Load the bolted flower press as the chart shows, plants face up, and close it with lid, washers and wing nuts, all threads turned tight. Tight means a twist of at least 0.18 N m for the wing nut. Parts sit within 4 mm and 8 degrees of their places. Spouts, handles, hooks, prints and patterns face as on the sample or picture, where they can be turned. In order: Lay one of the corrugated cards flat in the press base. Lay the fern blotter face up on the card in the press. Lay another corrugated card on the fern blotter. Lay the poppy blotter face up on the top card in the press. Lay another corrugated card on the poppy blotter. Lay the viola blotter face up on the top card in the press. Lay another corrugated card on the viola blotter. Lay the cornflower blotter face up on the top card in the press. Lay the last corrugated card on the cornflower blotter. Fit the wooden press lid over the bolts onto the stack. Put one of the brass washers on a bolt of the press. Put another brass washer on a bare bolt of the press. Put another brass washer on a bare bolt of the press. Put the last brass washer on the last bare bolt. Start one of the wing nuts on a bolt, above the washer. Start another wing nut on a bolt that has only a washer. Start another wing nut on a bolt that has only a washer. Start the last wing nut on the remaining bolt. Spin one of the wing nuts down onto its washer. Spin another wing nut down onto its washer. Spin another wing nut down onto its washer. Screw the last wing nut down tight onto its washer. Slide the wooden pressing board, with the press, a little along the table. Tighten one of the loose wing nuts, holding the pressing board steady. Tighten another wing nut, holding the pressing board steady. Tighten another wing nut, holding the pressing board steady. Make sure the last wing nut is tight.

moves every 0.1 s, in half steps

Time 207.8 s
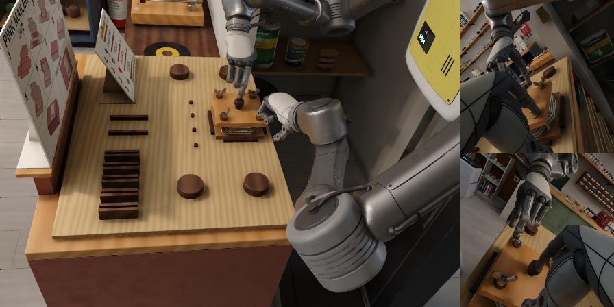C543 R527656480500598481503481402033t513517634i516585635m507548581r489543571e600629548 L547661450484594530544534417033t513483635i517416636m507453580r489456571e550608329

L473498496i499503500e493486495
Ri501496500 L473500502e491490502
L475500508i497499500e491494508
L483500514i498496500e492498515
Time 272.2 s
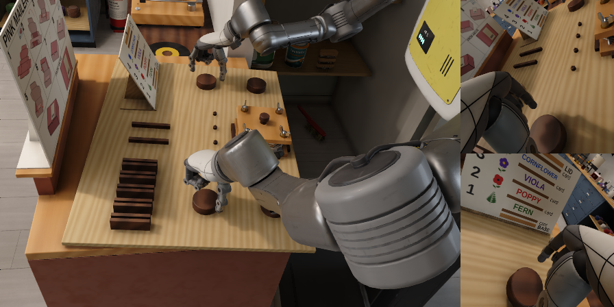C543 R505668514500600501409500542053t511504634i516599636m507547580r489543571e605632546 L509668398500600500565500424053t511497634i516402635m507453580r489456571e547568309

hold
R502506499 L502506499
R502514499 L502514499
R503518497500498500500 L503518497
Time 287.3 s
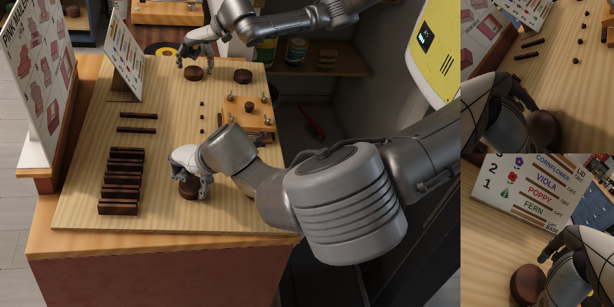C543 R495671524499600500403499525050t511506634i516596635m507547580r489543571e602626552 L500674407500600500572500431037t512488634i518419635m507451567r489454560e541576319

R504514499500488500500 Lt500474496i502526493
R504512499500490500500 Lt500473496i502527493
R502506499500492500500 Lt500473496i501526493
R502502499 Lt500473496i501525494
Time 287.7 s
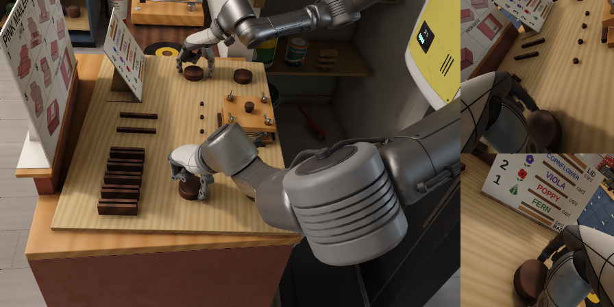C543 R495674524500600500401500517050t511506634i516596635m507547580r489543571e603625553 L500674407500600500572500431037t512488634i518419635m507451567r489454560e542576319

R502498499 Lt500473496i501523495
Lt500473496
Lt500474496
Lt500474496
Lt500474496
Lt500475496i502523494
R500498500 Lt500475496
Lt500475496i502524494
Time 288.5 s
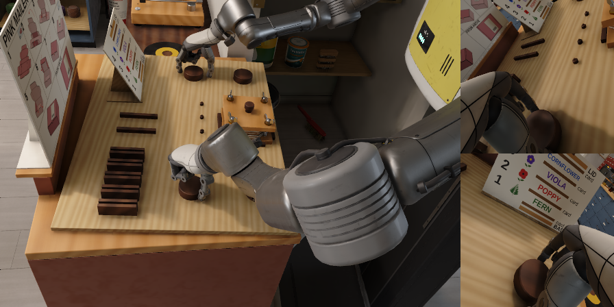C543 R495674524500600500401500516050t511506634i516596635m507547580r489543571e603625553 L500674407500600500572500431037t512488634i518419635m507451567r489454560e542576318

Lt500475496i502523494
Lt500474496
Rt500501500i500498500 Lt500474496i502524494
R502498496t501504500i500494500 L499500498t499474496i501525494
R502498496502500499500t501507500i500491500 L497500500500500500500t499473496
Rt501510500i500490500 Lt499473496
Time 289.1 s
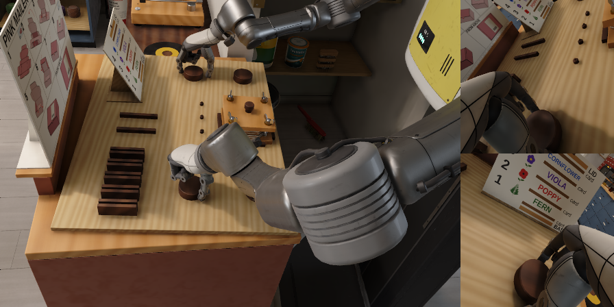C543 R495674524500600500401500516043t512510634i516590635m507547580r489543571e603625553 L500674407501600500572500431037t512489634i518420635m507451567r489454560e541576319

Rt501509500i500495500 Lt500472496i502525493
R502498499t500504500i501493500r500500499 Lt500472496i502524494
Rt500514498i502482498m500500497r500500497 Lt500472496
R503494497t501527495i503469494 L500502497t500471496i502525493
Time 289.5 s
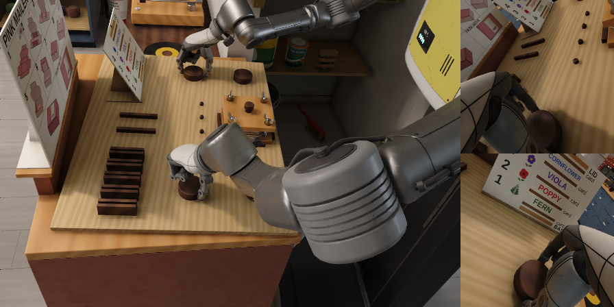C543 R495674524500600501401500516035t513516634i516587635m507547579r489543570e602625553 L500674407501600500572500431037t512489634i518420635m507451567r489454560e541576319

R503492497t502531493i504465491m500500496r500500497 L500504497t500471496
R499492498t502534491i504462489m500500497r500500497 Lt500471496i502526493
R493490498t502532492i504464490m500500497r500500497 L502506499t500469495
R490488498500498500500t502531493i504467492m500500497r500500497 L502506499501498502500t500469495i501527492
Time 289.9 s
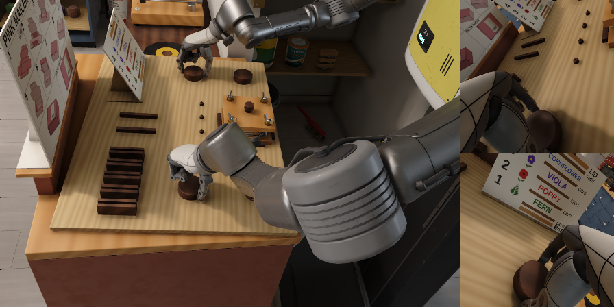C543 R495674524501600500401500516034t513516634i516585635m507547575r489543567e602624553 L499674407501600500572500431037t512489634i519420635m507451567r489454560e541576319

R487490497t502529494i504471494m500500497r500501497 Lt500469495
R486490499t502525495i503477495m500500497r500501497 L500506497500498500500t500469495i502525493
R485490497500496503500t502521497i502484497m500500497r500501497 L500506497500496500500t500469495i502524494
R485490497t501517498i501491498m500500497r500501498 Lt500470495i502523494
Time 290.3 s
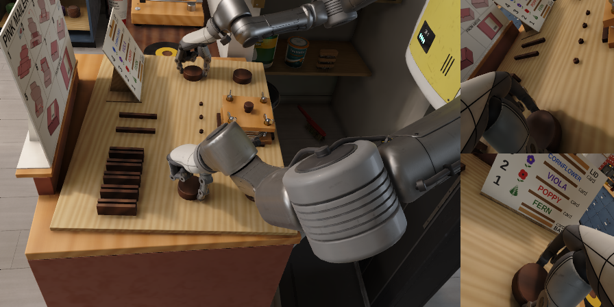C543 R493674524501600500401501515037t512511634i516580635m507548571r489544562e600624552 L499674408500600500573500432037t512489634i518420635m507451567r489454560e541577319

R483490498501496502500t502517498i501494499m500501497r500501498 L502506499501496502500t500470495i502525493
R482492497t502520498i500493499r500502499 Lt500470495
R483492498500496500500t504532495i501489498 L502506499500496500500t500470495
R485490497t505542492i502482496 Lt500470495
